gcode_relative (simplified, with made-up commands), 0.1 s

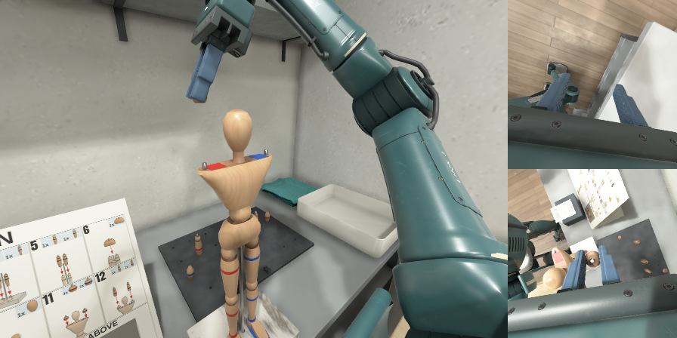R 408 -208 465, 8 41 -91, 98 -21 0, 21. L 182 511 101, 1 0 -100, 99 10 1, 66. Base. Head -40 20. Camera 101 -60 463, 72 -60 -34, -64 -77 0

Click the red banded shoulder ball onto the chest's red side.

T1 G91 G1 X-14.7 Y6.0 Z0.3 A0.0 B0.0 C0.0 S0.0
